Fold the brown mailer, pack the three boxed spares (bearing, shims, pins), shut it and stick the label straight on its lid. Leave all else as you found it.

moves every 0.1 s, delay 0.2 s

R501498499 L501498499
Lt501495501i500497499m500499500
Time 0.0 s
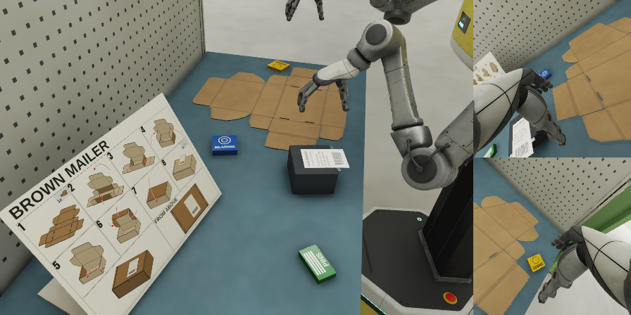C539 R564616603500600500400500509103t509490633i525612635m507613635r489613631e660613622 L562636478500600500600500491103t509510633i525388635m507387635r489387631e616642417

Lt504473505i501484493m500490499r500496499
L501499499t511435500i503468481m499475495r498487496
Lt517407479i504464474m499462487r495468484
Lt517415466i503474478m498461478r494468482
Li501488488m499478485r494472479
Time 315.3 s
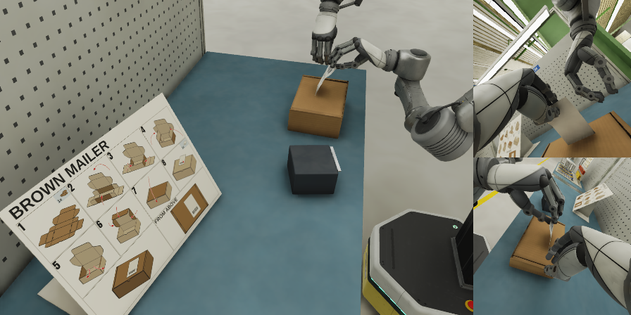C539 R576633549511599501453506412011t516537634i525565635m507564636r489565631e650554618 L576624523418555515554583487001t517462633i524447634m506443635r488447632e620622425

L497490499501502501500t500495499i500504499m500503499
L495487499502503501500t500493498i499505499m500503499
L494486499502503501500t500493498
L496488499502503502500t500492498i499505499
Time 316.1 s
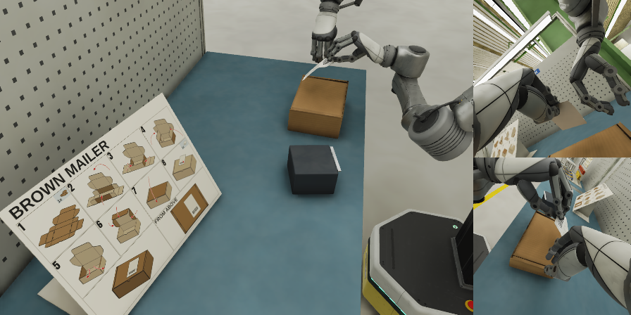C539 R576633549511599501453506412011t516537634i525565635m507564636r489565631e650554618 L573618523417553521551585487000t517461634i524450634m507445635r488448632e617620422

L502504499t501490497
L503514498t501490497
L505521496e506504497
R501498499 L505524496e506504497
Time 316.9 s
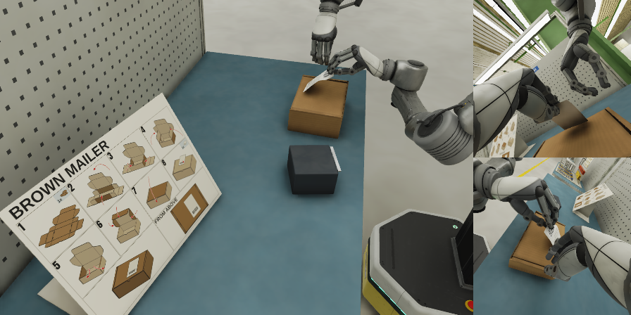C539 R575633547511599501453506412011t516537634i525565635m507564636r489565631e649554618 L576630522417552521551585487000t517460634i525449635m507446636r488448632e620622421

R487507460 L510522495
R489509462 L510522495
R493508470 L508517497
R497504484 L505508498499500499500
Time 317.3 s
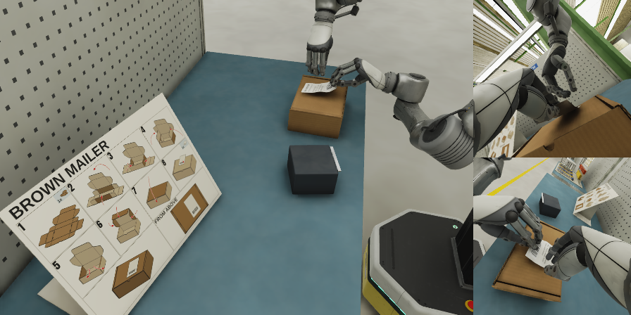C539 R570636532512599501453507412011t516537634i525565635m507564636r489565631e640557609 L579640520417552521551585487000t517460634i525449635m507446636r488448632e623624420

hold
Ri500499500 L501498500
hold
hold
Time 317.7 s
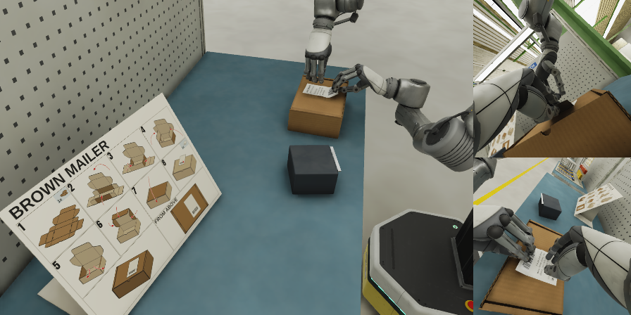C539 R568638526511599501453507412011t516537634i525565635m507564636r489565631e635560604 L581643520418553520551585486000t517460634i525449635m507446635r488448632e626626420

L501499499501499500500
L501499500501497500500
L501498500500496500500
L501498500500497500500i498506497r501502499
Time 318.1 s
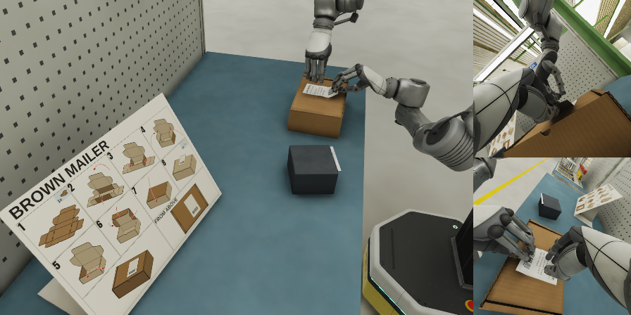C539 R568638526511599501453506412010t516537634i525564635m507564636r489565631e636561604 L581644520418553520552585487000t517460634i525449635m507446635r488448632e626626420

L501498500500498500500
hold
hold
hold
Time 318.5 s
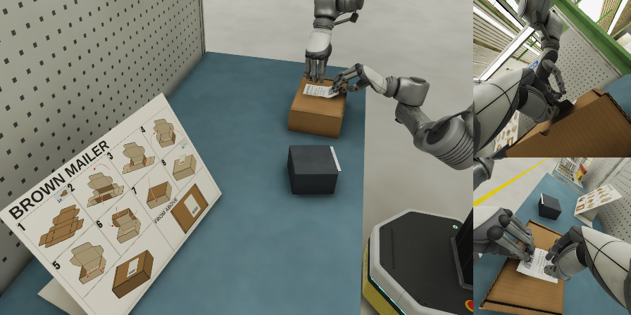C539 R568638526511599501453506412010t516537634i525564635m507564636r489565631e636561604 L581643520417553516552585489000t517460634i525449635m507446635r489449631e627627423

hold
R497506496501500500500
R492514494503500499500
R492517493
R494514495
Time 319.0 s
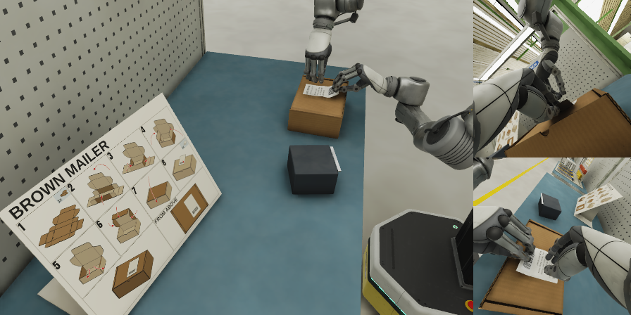C539 R567639526511599502453507412010t516537634i525564635m507564636r489565631e635561603 L581643520417553516552585489000t517460634i525448635m507446635r489449631e628627423

R498513497501500500500
R501511499
hold
R502506501i500501501m500503502
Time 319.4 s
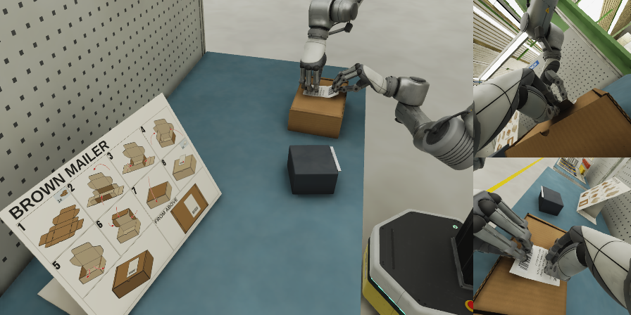C539 R564646524512599504453509412010t516537634i525564635m507563634r489565631e632565598 L581643520417553516552585489000t517460634i525448635m507446635r489449631e627627423

Ri500502501m500504503
Rm500505503
Ri500503501
Rm500506504r500502501 Lt503490496i498508497
